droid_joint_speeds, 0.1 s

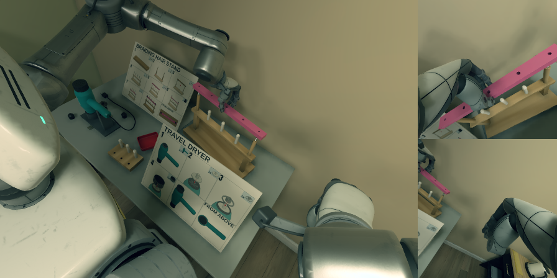R joints 149 127 -104 140 -90 85 -140, 367 -361 480, 23 -10 -97, 97 2 23, 0, tips 23 48 87, 19 51 134, 6 47 80, -10 43 71. L joints 97 48 -85 97 -110 64 -108, 648 38 295, -1 -4 -100, -99 10 1, 24, tips 15 -29 134, 26 -69 136, 7 -69 134, -11 -47 60. Torso joints 731. Base. Camera 102 -264 861, 52 34 -78, 66 -75 11

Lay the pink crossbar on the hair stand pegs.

[0.00, 0.00, 0.00, 0.00, 0.00, 0.00, 0.00, 1.00, 0.000, 0.000, 0.000, 0.000, 0.000, 0.000, 0.000, 0.000, 0.000, 0.000, 0.000, 0.000, -0.01, 0.00, 0.00, 0.00, -0.01, 0.00, 0.01, 0.91, -0.010, 0.005, 0.010, 0.000, 0.000, 0.000, 0.000, 0.000, 0.000, 0.000, 0.000, 0.000, 0.000, 0.000, 0.000, 0.00]
